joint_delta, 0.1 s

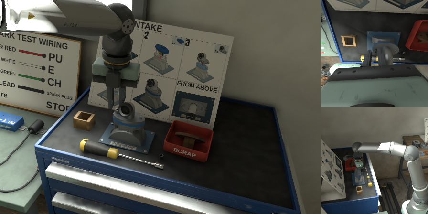R joints 22 14 -9 90 2 77 -39, 462 -238 111, 0 0 -100, 13 -99 0, 17. Torso joints 431. Camera -94 -447 522, 81 13 -57, 23 -97 11

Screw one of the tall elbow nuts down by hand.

R527500533499492501234500
